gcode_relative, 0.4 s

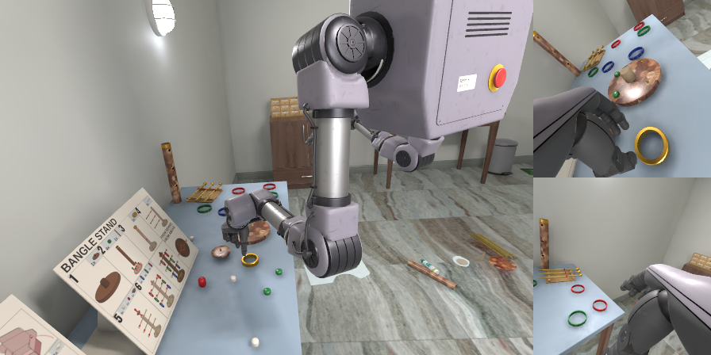R 640 -201 1013, 23 42 -88, 97 0 26, 96, tips 15 -12 123, 26 105 124, 5 106 125, -16 106 122, -40 102 103. L 395 292 822, 1 0 -100, -99 17 0, 32, tips 14 -23 124, 23 -70 126, 5 -70 125, -11 -40 66, -27 -37 59. Base. Camera -384 574 1380, 83 -42 -36, -47 -88 -7

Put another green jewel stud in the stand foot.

T2 G91 G1 X-86.6 Y1.5 Z-5.0 A0.1 B0.1 C-4.6 S32.5
